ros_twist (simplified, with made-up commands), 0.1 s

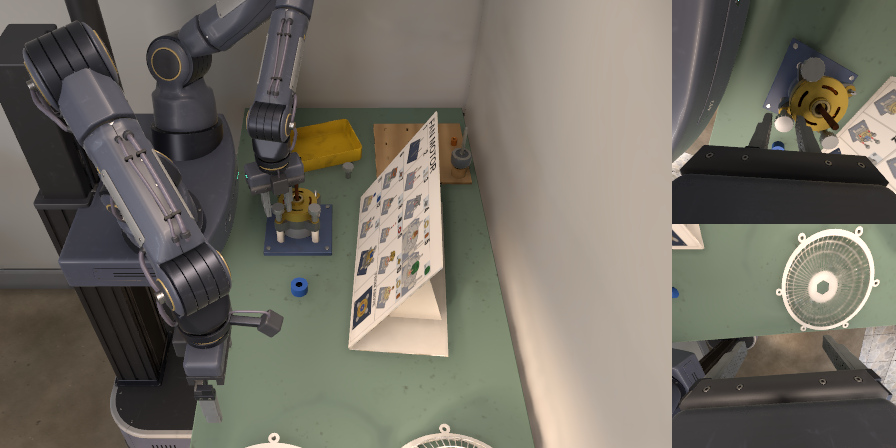R 231 -542 256, 0 0 -100, 0 -100 0, 110. L 276 -58 115, 0 0 -100, 94 35 0, 33. Base. Camera 402 -1026 1086, 0 69 -73, 100 0 0

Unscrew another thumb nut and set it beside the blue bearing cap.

right_twist: {linear: {x: 0.000, y: 0.000, z: 0.000}, angular: {x: 0.00, y: 0.00, z: 0.00}}
right_gripper: {position: 0.110}
left_twist: {linear: {x: 0.000, y: 0.000, z: 0.000}, angular: {x: 0.00, y: -0.01, z: -0.30}}
left_gripper: {position: 0.000}
cmd_vel: {linear: {x: 0.000, y: 0.000}, angular: {z: 0.00}}
